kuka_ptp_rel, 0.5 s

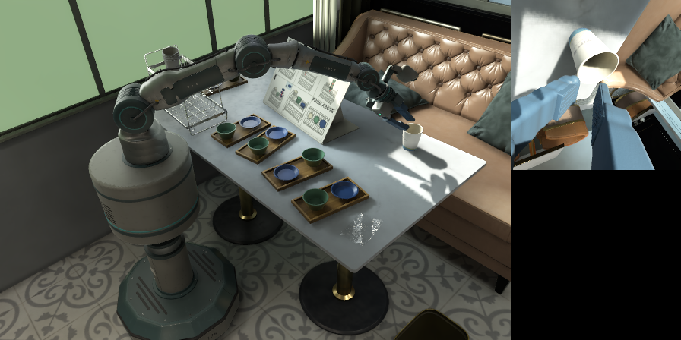R joints 33 66 48 -4 24 59, 799 -502 882, 56 -39 -73, 82 15 55, 22. Torso joints 120. Base. Camera -389 -1217 1717, 46 64 -62, 78 -63 -7

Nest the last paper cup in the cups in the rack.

PTP_REL {A1 0.20, A2 5.59, A3 -4.76, A4 0.38, A5 -1.16, A6 -0.39}
